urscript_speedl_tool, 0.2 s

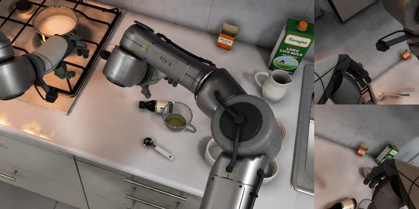R 53 814 621, 8 99 8, 76 -12 63, 61, tips 12 12 134, 25 89 135, 7 90 135, -11 91 131. L -164 730 619, 25 89 39, -38 46 -80, 42, tips 14 -22 134, 26 -80 135, 7 -80 135, -10 -43 71. Camera 1867, 5 82 56, 100 -6 0

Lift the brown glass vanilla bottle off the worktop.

speedl(in_tool([0.022, 0.013, 0.080, 0.05, -0.20, -0.71]), a=5) # right
rq_move(104) # right
set_thumb([0.000, 0.000, 0.000]) # right
set_index([0.000, 0.000, 0.000]) # right
set_middle([0.000, 0.000, 0.000]) # right
set_ring([0.000, 0.000, 0.000]) # right
speedl(in_tool([-0.023, 0.005, -0.029, 0.05, -0.31, 0.20]), a=5) # left
rq_move(152) # left
set_thumb([0.000, 0.000, 0.000]) # left
set_index([0.000, 0.000, 0.000]) # left
set_middle([0.000, 0.000, 0.000]) # left
set_ring([0.000, 0.000, 0.000]) # left
